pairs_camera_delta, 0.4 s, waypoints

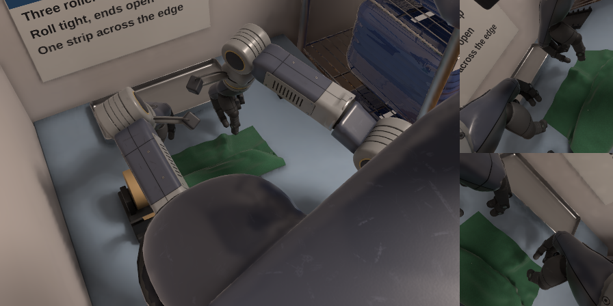R 0 -61 1002, 19 79 58, -49 -43 76, 12, tips 15 28 124, 15 65 125, 6 44 74, -10 41 66, -22 39 59. L -137 -20 956, 3 63 78, -9 78 -62, 36, tips 15 -21 124, 24 -73 125, 6 -72 126, -10 -40 66, -21 -39 60. Base. Camera 1643, -3 -62 -78

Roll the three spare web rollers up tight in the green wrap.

R: position x=-16 y=-6 z=+4 rotation rx=-4.4 ry=+3.4 rz=-0.2 grip=+1 thumb thumb_x=+0 thumb_y=+0 thumb_z=+0 index index_x=+0 index_y=+0 index_z=+0 middle middle_x=+0 middle_y=+0 middle_z=+0 ring ring_x=+0 ring_y=+0 ring_z=+0 little little_x=+0 little_y=+0 little_z=+0 | L: position x=+0 y=+0 z=+0 grip=+1 thumb thumb_x=+0 thumb_y=+0 thumb_z=+0 index index_x=+0 index_y=+0 index_z=+0 middle middle_x=+0 middle_y=+0 middle_z=+0 ring ring_x=+0 ring_y=+0 ring_z=+0 little little_x=+0 little_y=+0 little_z=+0 | base forward=+0 left=+0 turn_left=+0.0
